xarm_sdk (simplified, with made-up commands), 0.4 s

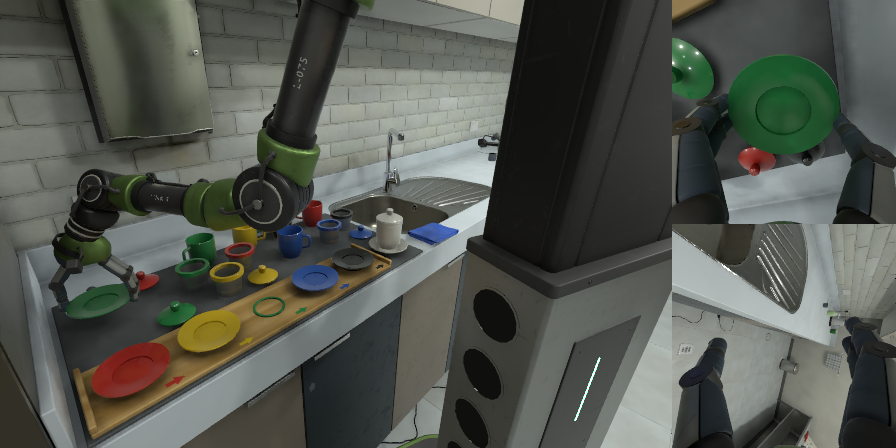R 425 -455 253, 70 -48 -52, 43 -30 85, 126, tips 0 -75 146, 12 74 147, -12 74 147. L 378 652 76, 0 0 -100, 6 100 0, 108, tips 0 63 146, 12 -62 147, -12 -62 148. Base. Camera -343 418 482, 85 -35 -39, -39 -92 -1
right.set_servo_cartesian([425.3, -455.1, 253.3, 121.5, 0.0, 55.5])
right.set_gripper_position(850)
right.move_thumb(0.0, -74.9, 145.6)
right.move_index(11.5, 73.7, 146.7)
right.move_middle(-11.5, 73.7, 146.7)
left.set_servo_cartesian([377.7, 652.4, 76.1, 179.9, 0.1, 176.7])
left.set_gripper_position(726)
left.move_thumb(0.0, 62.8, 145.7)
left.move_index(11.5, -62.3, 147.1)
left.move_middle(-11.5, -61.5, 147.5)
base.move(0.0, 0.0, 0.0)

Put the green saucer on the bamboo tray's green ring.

right.set_servo_cartesian([425.3, -455.4, 253.1, 121.6, -0.1, 55.5])
right.move_index(11.5, 73.6, 146.8)
right.move_middle(-11.5, 73.6, 146.8)
left.set_servo_cartesian([414.1, 629.1, 174.6, 180.3, 0.2, 174.2])
left.set_gripper_position(625)
left.move_thumb(0.0, 45.7, 148.4)
left.move_index(11.5, -47.3, 148.8)
left.move_middle(-11.5, -47.6, 149.2)
base.move(0.1, 0.0, 0.0)
